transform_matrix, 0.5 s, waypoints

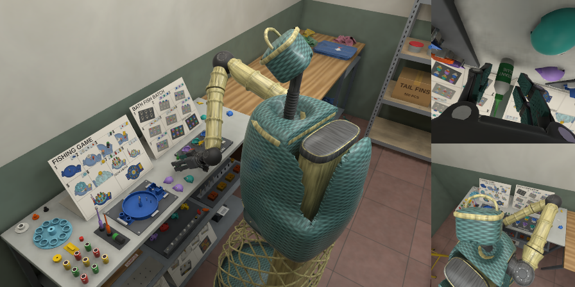R 502 172 52, 79 20 -58, -25 97 0, 55. Camera -512 903 1137, 57 -55 -61, -67 -74 3
matrix: -0.557 -0.248 0.793 0.502 -0.144 0.969 0.202 0.172 -0.818 -0.002 -0.575 0.052; gripper: 0.055

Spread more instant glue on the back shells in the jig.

matrix: -0.558 -0.249 0.792 0.511 -0.145 0.968 0.202 0.175 -0.817 -0.002 -0.577 0.045
